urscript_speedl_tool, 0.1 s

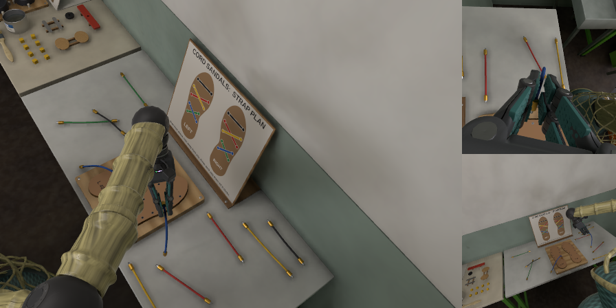R -96 970 493, 14 86 -50, -97 1 -26, 10. Base. Camera 1206, 7 82 57, 100 -8 0

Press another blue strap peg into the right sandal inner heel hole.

speedl(in_tool([-0.008, 0.185, 0.019, -0.15, 0.72, 0.20]), a=5)
rq_move(255)
set_base([0.000, 0.000, 0.00])
